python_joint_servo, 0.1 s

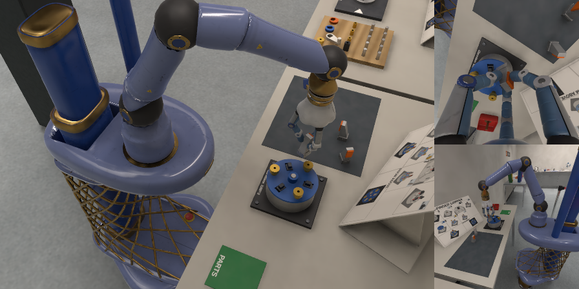R joints 16 22 42 101 -18 63 30, 479 120 1002, 0 -3 -100, 100 2 0, 16, tips 0 -17 146, 12 7 145, -14 9 145. Torso joints 510. Base. Camera 550 -569 1817, -27 56 -78, 91 42 -2
arm.servo_j([0.287, 0.391, 0.730, 1.769, -0.314, 1.107, 0.530])
arm.gripper.move(0.016)
arm.move_thumb(0.000, -0.017, 0.146)
arm.move_index(0.012, 0.007, 0.145)
arm.move_middle(-0.014, 0.009, 0.145)
torso.move(0.510)
base.move(0.000, 0.000, 0.000)

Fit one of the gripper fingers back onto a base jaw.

arm.servo_j([0.418, 0.316, 0.712, 1.845, -0.269, 1.094, 0.383])
arm.gripper.move(0.001)
arm.move_thumb(0.000, 0.002, 0.135)
arm.move_index(-0.009, -0.006, 0.130)
arm.move_middle(0.008, -0.007, 0.129)
